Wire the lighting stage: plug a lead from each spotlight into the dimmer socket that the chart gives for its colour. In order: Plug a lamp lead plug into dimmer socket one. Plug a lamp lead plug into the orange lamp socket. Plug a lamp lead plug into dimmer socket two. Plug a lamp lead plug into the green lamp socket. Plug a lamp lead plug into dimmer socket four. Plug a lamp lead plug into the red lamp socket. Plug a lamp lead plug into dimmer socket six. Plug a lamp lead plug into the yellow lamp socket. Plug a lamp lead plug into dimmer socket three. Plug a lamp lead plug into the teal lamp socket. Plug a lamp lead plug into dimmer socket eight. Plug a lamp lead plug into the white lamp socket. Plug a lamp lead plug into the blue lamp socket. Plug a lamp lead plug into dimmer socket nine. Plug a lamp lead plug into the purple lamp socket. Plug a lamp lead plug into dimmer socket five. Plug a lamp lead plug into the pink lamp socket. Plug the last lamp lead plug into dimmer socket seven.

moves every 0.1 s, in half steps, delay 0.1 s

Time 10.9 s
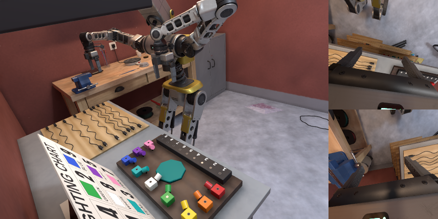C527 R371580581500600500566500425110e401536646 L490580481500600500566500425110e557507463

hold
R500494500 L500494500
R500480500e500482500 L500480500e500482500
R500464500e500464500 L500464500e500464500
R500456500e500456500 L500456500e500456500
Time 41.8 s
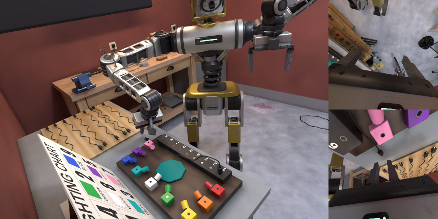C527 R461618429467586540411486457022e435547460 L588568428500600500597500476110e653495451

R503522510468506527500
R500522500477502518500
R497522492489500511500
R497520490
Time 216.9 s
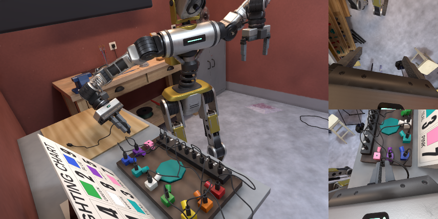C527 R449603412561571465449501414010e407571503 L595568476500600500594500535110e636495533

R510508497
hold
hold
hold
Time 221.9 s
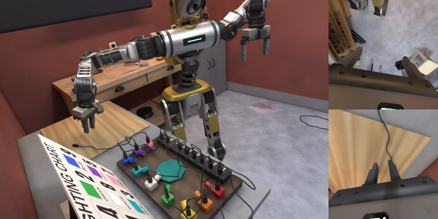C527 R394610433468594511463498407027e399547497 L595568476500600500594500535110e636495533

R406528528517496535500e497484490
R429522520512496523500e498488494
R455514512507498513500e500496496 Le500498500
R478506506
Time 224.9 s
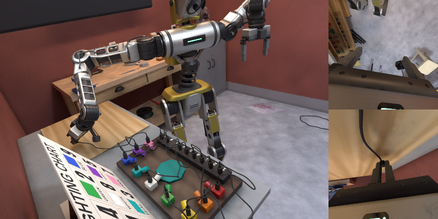C527 R378618432434572521465496406010e399542480 L595568476500600500594500535110e636495533

R574422478448530502500e499516534
R586432473442536501500e500508506
R596444468442538497500e499494484
R603454464441536493500e501490464
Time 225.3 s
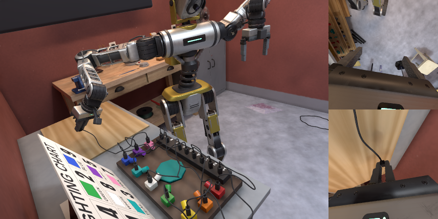C527 R395600426437577506444459427010e398543486 L595568476500600500594500535110e636495533

R607458463441536491500e502500456
R608462465443538489500e505510443
R608466465443538487500
R612478469443538485500
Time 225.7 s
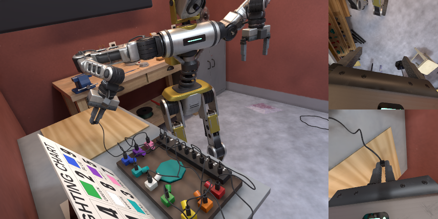C527 R419591418441580487426441469011e400544473 L595568476500600500594500535110e636495533

R614488473444538480500
R615500479446538478500
R617506481446538476500
R619510482446538472500
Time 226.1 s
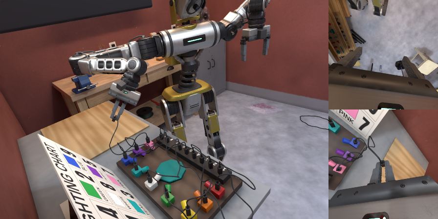C527 R440589413445579472417446510011e404541457 L595568476500600500594500535110e636495533

R617508483445538470500e583486387
R617508485449536468500e600480392
R613510489453532468500e610474401 Le500504502
R602510502462526473500e614468419
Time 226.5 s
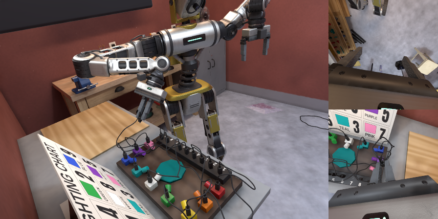C527 R466590409451575455417476550011e422538432 L595568476500600500594500535110e636494532

R589508515472518480500e617464436
R572508524485510489500e607462453
R556510528e596468470
R540508523e569476482
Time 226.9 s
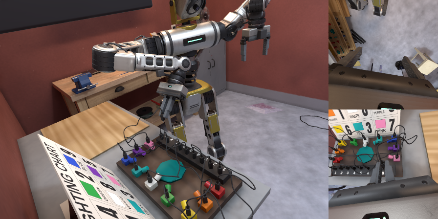C527 R486592412455570445423500564011e447531418 L595568476500600500594500535110e636495533

R525504514e544486492
R513502507e520492496
hold
R500500500
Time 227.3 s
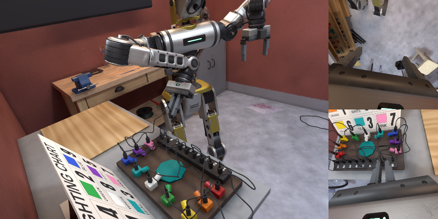C527 R492594415455571446423500564010e458527415 L595568476500600500594500535110e636495533

hold
hold
hold
R500506494
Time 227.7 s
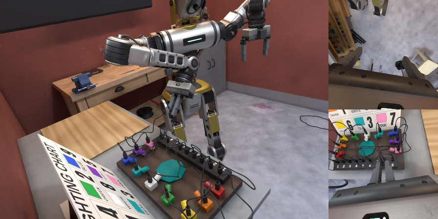C527 R492594415455571446423500564010e458527415 L595568476500600500594500535110e636495533

R499514488
R499520482
R498524478
R498526476
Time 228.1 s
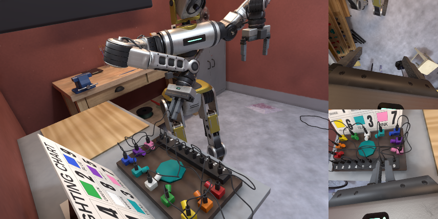C527 R492597412454571446423500564010e457528415 L595568476500600500594500535110e636495533

R498528476
R498526474
R498526474
R498526476
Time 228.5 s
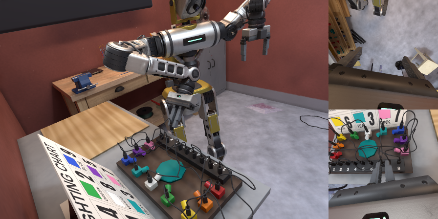C527 R491603407454571446423500564010e456531415 L595568476500600500594500535110e636495533

R500528478
R500526476
R498526478
R499522484
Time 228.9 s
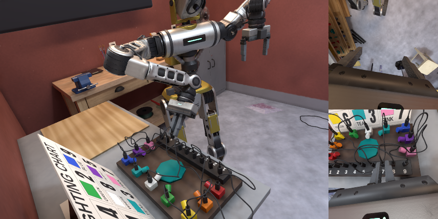C527 R491609401454571446423500564010e456535414 L595568476500600500594500535110e636495533

R499518492
R500514496
R500512496
R497506492
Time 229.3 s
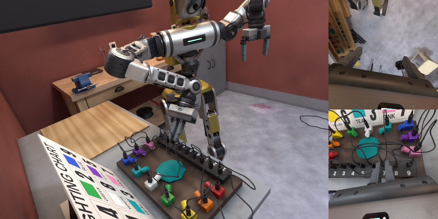C527 R491613399455571446423500564010e456537414 L595568476500600500594500535110e636495533

R495502488e496490500
R493500487
R493500487
R495500488
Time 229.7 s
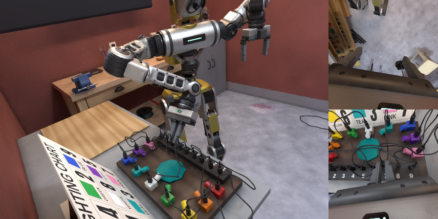C527 R490613397455571446423500564010e455535414 L595568476500600500594500535110e636494532

R497498490
R500498500
R503496510
R507496515
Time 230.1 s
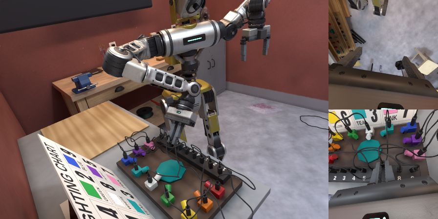C527 R489613396455571446423500564010e455535415 L595568476500600500594500535110e636495532

R507496515
R505498512
R505502508
R502508506
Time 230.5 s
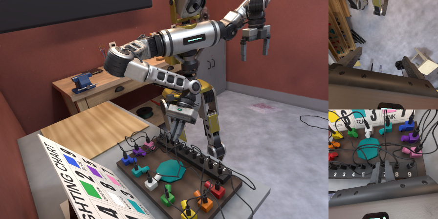C527 R491612399455571446423500564010e456536414 L595568476500600500594500535110e636495532

R500512504
R500518500
R500522500
R500524500
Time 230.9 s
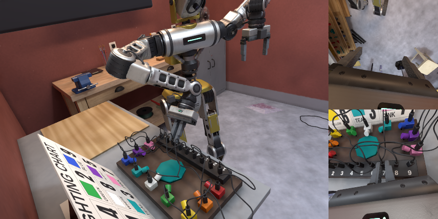C527 R491614400454570445423500564010e457537414 L595568476500600500594500535110e636494532

R500526500502500498500
R500522498
hold
hold
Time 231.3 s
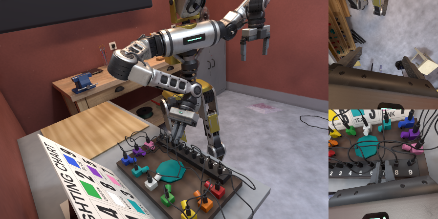C527 R491616400453569444424500565010e458539414 L595568476500600500594500535110e636494532

hold
R500508498
R500498500
R500496500
hold
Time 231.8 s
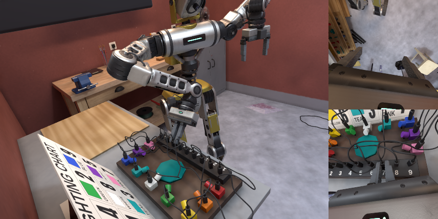C527 R491616400454570445423500564010e457538414 L595568476500600500594500535110e636495532

hold
hold
R500496500500500500511
hold
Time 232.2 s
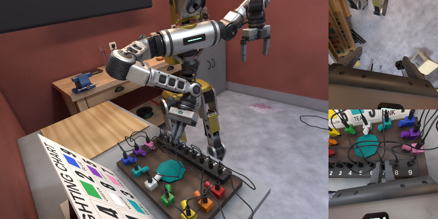C527 R491616400455571446423500564010e457538414 L595568476500600500594500535110e636495532

hold
hold
hold
R502496502
R506490505
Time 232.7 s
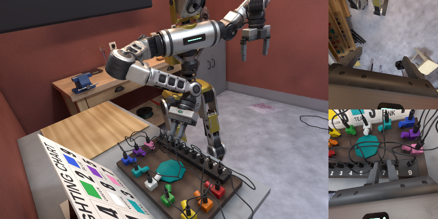C527 R491615400455571446423500564021e457538414 L595568476500600500594500535110e636495532

R511476513
R514462519e508476499
R516446521
R520434522
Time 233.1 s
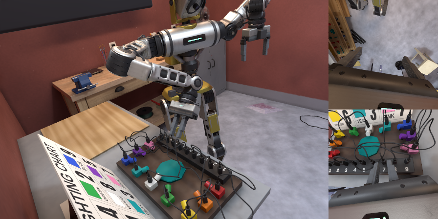C527 R493608403455571446423500564021e458535414 L595568476500600500594500535110e636495532

R520426524
R520422524e515446507
R520426522e527424514
R518434523e526420518
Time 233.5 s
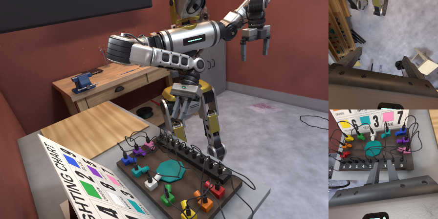C527 R499590408455571445423500564021e462521416 L595568476500600500594500535110e636495533

R511452517e517442517
R507470509500500500528e515462515
R504488504
hold
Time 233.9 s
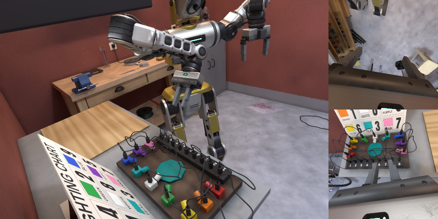C527 R500583411455571445423501564043e464512418 L595568476500600500594500535110e636495533

R500500500
hold
hold
hold
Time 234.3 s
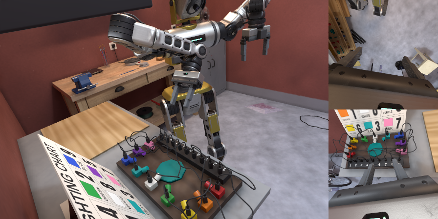C527 R501583411455571445423500564049e465512418 L595568476500600500594500535110e636495533

hold
hold
hold
hold
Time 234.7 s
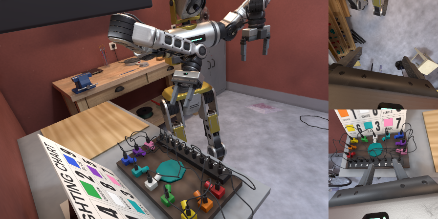C527 R501583411455571445423500564049e465512418 L595568476500600500594500535110e636495533

done
